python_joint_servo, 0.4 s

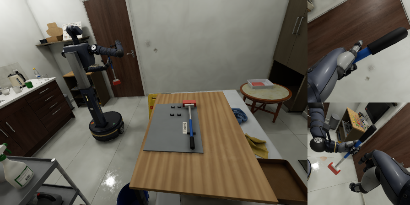R joints -39 73 52 131 108 -69 -29, 352 -310 1176, 6 9 -99, 55 83 10, 41, tips 15 8 124, 15 85 125, 7 43 74, -10 40 66, -21 39 60. L joints 29 -5 -85 84 104 77 9, 461 -195 1115, 66 -70 27, -72 -69 -6, 0, tips 65 -97 78, 22 -39 60, 5 -39 53, -12 -38 48, -28 -38 58. Torso joints 838. Base. Camera -1588 -1345 1583, 82 25 -51, 20 -97 -14
right.servo_j([-0.689, 1.279, 0.910, 2.285, 1.881, -1.203, -0.506])
right.gripper.move(0.041)
right.move_thumb(0.015, 0.008, 0.124)
right.move_index(0.015, 0.085, 0.125)
right.move_middle(0.007, 0.043, 0.074)
right.move_ring(-0.010, 0.040, 0.066)
right.move_little(-0.021, 0.039, 0.060)
left.servo_j([0.499, -0.088, -1.484, 1.468, 1.813, 1.337, 0.149])
left.gripper.move(0.000)
left.move_thumb(0.065, -0.097, 0.078)
left.move_index(0.022, -0.039, 0.060)
left.move_middle(0.005, -0.039, 0.053)
left.move_ring(-0.012, -0.038, 0.048)
left.move_little(-0.028, -0.038, 0.058)
torso.move(0.838)
base.move(0.000, 0.000, 0.000)

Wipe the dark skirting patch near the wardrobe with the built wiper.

right.servo_j([-0.689, 1.278, 0.911, 2.286, 1.880, -1.203, -0.505])
right.gripper.move(0.042)
right.move_middle(0.007, 0.044, 0.073)
right.move_ring(-0.010, 0.041, 0.066)
right.move_little(-0.021, 0.039, 0.059)
left.servo_j([0.498, -0.088, -1.484, 1.470, 1.815, 1.337, 0.144])
left.move_thumb(0.064, -0.096, 0.080)
left.move_index(0.022, -0.041, 0.058)
left.move_middle(0.005, -0.044, 0.053)
left.move_ring(-0.013, -0.041, 0.046)
left.move_little(-0.028, -0.040, 0.056)
base.move(0.009, 0.000, -0.012)
